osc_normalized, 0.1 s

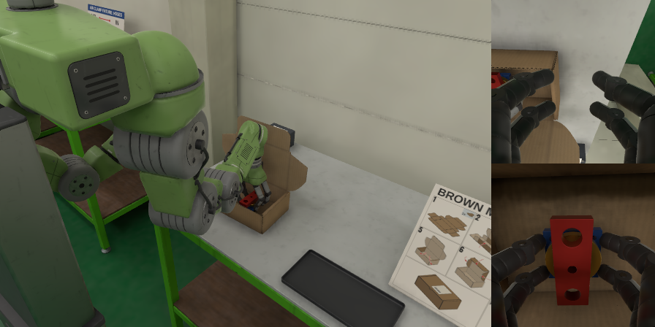R 552 -24 837, -1 0 -100, 1 100 0, 50, tips 19 -33 146, 18 33 146, -18 33 147, -18 -33 146. L 435 151 979, 25 0 -97, 0 100 0, 37, tips 18 26 147, 18 -27 147, -18 -26 147, -18 26 146. Base. Camera -230 -597 1614, 67 51 -54, 61 -79 0

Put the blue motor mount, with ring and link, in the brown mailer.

[-0.001, 0.001, -0.036, 0.000, 0.000, 0.000, 0.44, 0.000, -0.011, 0.005, 0.000, 0.014, 0.005, 0.000, 0.015, 0.006, 0.000, -0.015, 0.005, 0.000, 0.000, 0.000, 0.000, 0.000, 0.000, 0.42, 0.000, 0.000, 0.000, 0.000, 0.000, 0.000, 0.000, 0.000, 0.000, 0.000, 0.000, 0.000, 0.000, 0.000, 0.000]
